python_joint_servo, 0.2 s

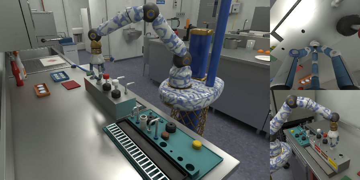R joints 31 33 -16 85 10 63 -61, 443 -345 1046, 1 0 -100, 98 20 1, 11, tips 0 -13 147, 11 7 147, -12 7 147. Torso joints 586. Base. Camera 993 511 1429, -64 -63 -43, -70 72 -1
arm.servo_j([0.544, 0.574, -0.279, 1.484, 0.173, 1.100, -1.056])
arm.gripper.move(0.011)
arm.move_thumb(0.000, -0.013, 0.147)
arm.move_index(0.011, 0.007, 0.147)
arm.move_middle(-0.012, 0.007, 0.147)
torso.move(0.586)
base.move(0.000, 0.000, 0.000)

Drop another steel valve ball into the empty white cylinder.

arm.gripper.move(0.013)
arm.move_thumb(0.000, -0.015, 0.147)
arm.move_index(0.012, 0.008, 0.147)
arm.move_middle(-0.013, 0.008, 0.147)
